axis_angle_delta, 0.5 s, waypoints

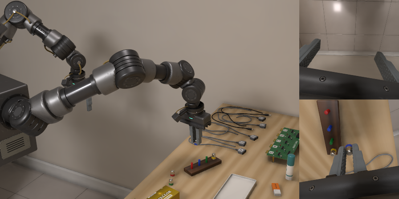R 551 -602 98, 9 0 -100, 0 100 0, 14. L 456 -35 122, 0 0 -100, 0 100 0, 110. Camera -609 -1456 884, 67 63 -39, 67 -74 -3

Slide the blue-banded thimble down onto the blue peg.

right position: -3.2 -3.6 -1.0; rotation: 0.57 0.82 -0.02 0.3; gripper: 0.7
left position: 0.0 0.0 0.0; rotation: -0.20 -0.98 0.08 0.1
